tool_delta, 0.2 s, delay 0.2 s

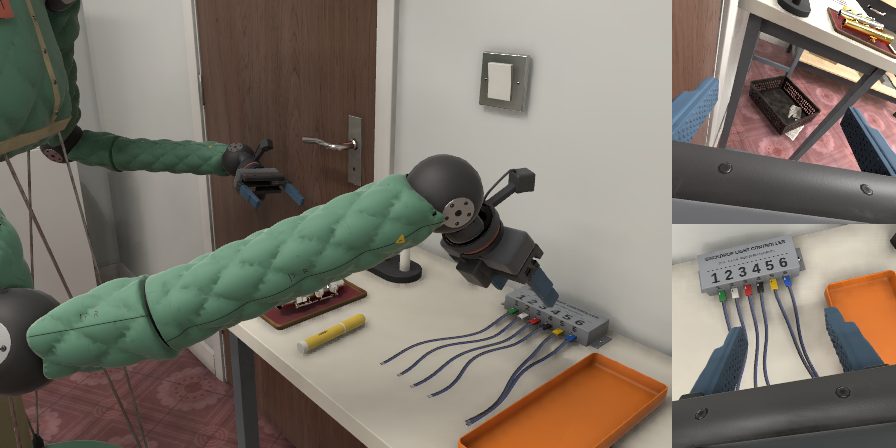R 244 364 706, 60 73 32, 57 -11 -81, 70. L -135 456 1322, 55 26 -80, -79 -16 -59, 110. Camera 1328, 0 36 93, 100 0 0

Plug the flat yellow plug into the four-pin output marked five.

R499501498499504500500 L500500500500500500500
